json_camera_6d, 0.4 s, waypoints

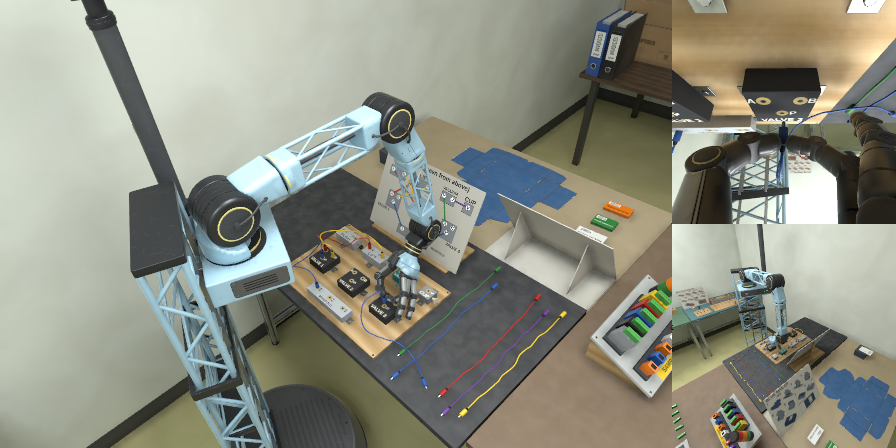R 168 252 1675, -47 88 13, 61 42 -67, 5, tips 0 -16 159, 30 94 177, 0 12 160, -30 95 176. Camera 1393, -11 -75 -66
{"arm": {"position": [0.168, 0.252, 1.675], "rotation": [0.636, 0.232, 0.736, 0.615, 0.424, -0.665], "gripper": 0.005, "thumb": [0.000, -0.016, 0.159], "index": [0.030, 0.094, 0.177], "middle": [0.000, 0.012, 0.160], "ring": [-0.030, 0.095, 0.176]}}

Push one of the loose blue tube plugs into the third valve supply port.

{"arm": {"position": [0.168, 0.253, 1.676], "rotation": [0.638, 0.228, 0.735, 0.615, 0.423, -0.665], "gripper": 0.000, "thumb": [0.000, -0.009, 0.155], "index": [0.030, 0.094, 0.176], "middle": [0.000, 0.002, 0.155], "ring": [-0.030, 0.093, 0.177]}}
